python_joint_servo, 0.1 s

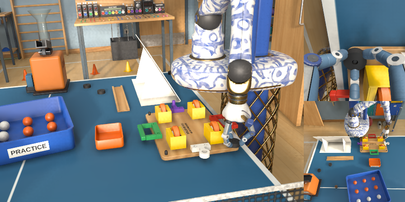R joints -92 52 -10 107 19 24 97, 102 428 32, 0 -3 -100, 88 -48 1, 32, tips 0 -21 145, 20 13 144, -23 14 145. Torso joints 591. Base. Camera 499 1305 566, -13 -92 -37, -99 16 -5
arm.servo_j([-1.609, 0.908, -0.167, 1.875, 0.331, 0.411, 1.700])
arm.gripper.move(0.032)
arm.move_thumb(0.000, -0.021, 0.145)
arm.move_index(0.020, 0.013, 0.144)
arm.move_middle(-0.023, 0.014, 0.145)
torso.move(0.591)
base.move(0.000, 0.000, 0.000)

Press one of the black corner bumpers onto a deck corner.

arm.servo_j([-1.607, 0.911, -0.165, 1.879, 0.332, 0.403, 1.698])
arm.gripper.move(0.017)
arm.move_thumb(0.000, 0.012, 0.124)
arm.move_index(-0.018, -0.010, 0.113)
arm.move_middle(0.019, -0.011, 0.111)
